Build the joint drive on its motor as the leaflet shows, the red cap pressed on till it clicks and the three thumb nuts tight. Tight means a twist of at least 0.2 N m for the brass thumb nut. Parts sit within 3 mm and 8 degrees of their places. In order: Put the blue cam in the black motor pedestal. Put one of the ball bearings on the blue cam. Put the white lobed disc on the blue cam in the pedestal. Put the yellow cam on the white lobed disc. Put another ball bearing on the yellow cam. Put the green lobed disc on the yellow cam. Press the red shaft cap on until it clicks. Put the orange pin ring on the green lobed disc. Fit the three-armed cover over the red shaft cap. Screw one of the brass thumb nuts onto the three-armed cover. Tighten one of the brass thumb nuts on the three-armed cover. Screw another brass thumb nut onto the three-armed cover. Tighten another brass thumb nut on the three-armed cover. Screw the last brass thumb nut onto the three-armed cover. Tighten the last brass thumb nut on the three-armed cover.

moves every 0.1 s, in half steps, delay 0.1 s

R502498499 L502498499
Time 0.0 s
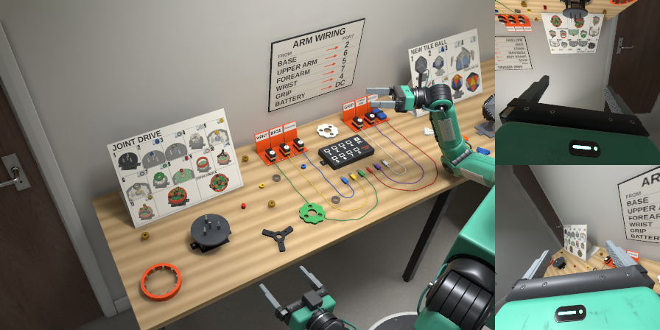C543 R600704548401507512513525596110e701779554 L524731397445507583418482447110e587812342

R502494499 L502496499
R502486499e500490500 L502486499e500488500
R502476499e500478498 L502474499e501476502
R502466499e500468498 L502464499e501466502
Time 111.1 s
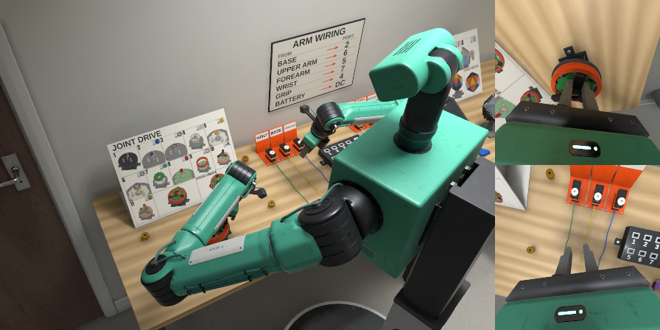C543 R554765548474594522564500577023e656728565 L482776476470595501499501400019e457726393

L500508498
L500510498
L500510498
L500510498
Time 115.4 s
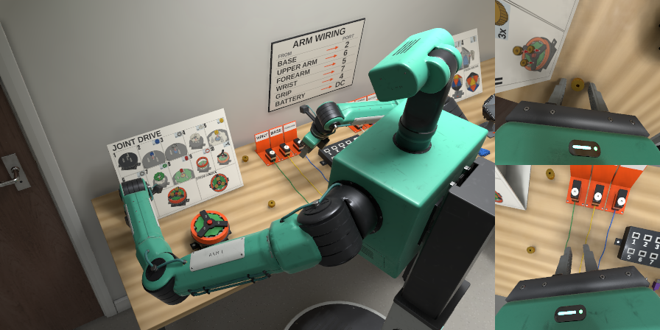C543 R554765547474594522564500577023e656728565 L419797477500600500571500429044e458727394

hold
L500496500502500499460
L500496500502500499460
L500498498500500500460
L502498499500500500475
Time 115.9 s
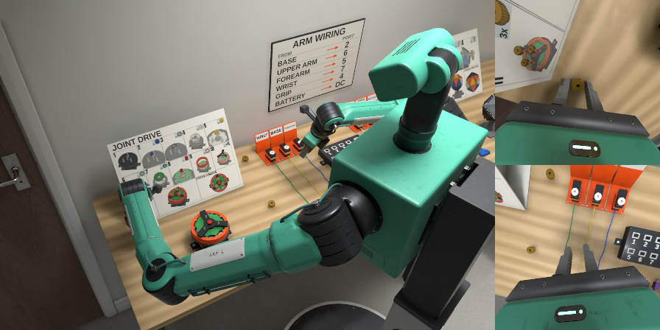C543 R554765547474594522564500577023e656728565 L419797477501600501571500429025e458727394

hold
hold
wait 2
L506472499
L516446500
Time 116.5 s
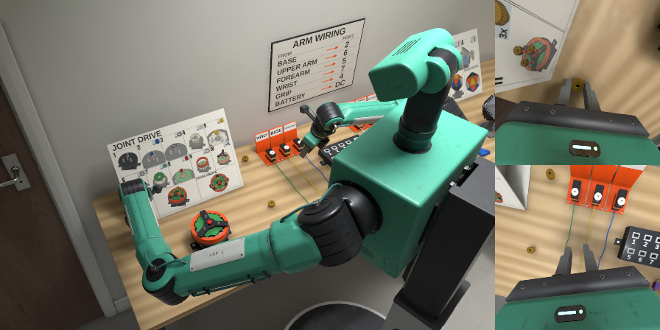C543 R554765548474594522564500577023e656728565 L419795477501600501571500429025e457726393

L543426502
L571422505
L595430509500498500500
L613442511
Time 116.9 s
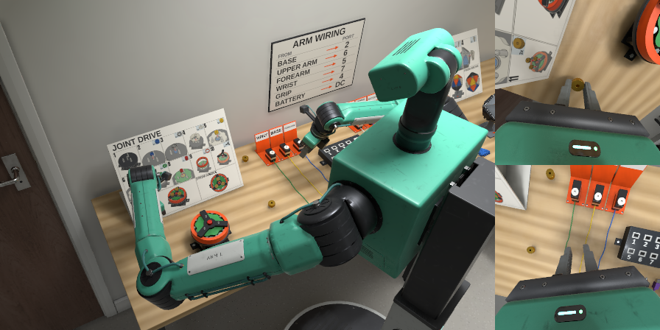C543 R554765547474594522564500577023e656728565 L433779479500600502571501430025e456723388

L621456511e500500500
L622464513
L618474512
L607484509500500498500
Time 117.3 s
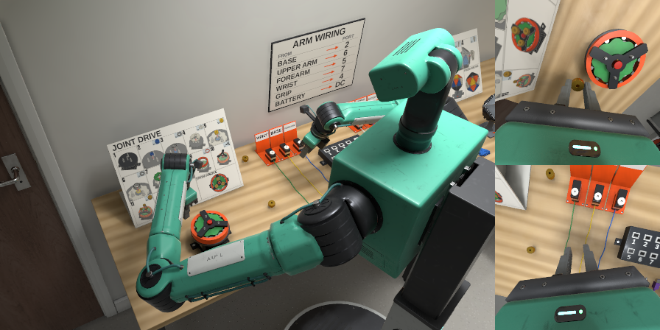C543 R554765547474594522564500577023e656728565 L459771481500600501571501430025e456724388

L577498506
L546512505
L522512501
hold
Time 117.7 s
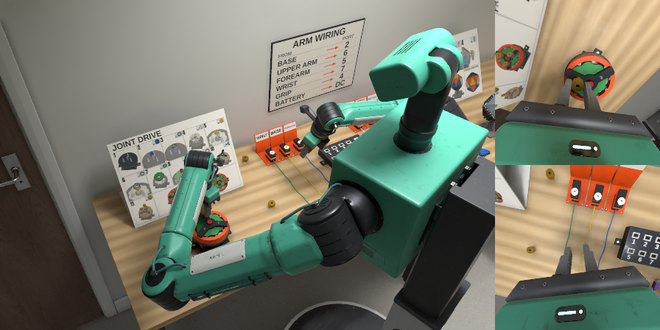C543 R554765548474594522564500577023e656728565 L470772483500600502571501430025e458728390

hold
L500498498
L500502498
L500504500
L500504500
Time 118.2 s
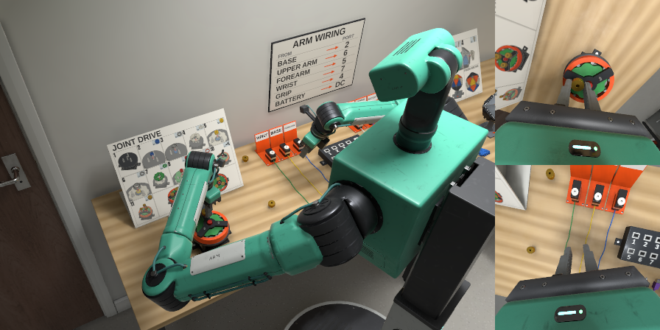C543 R554765547474594522564500577023e656728565 L470773482501600502571501430025e458728390

L502504499
L502506499
L502506500
L502504500500500500500
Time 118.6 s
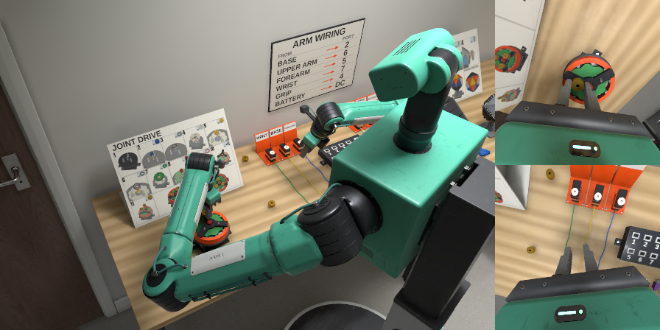C543 R554765547474594522564500577023e656728565 L470774483501600501571501430025e458728390

L502498499
hold
hold
hold
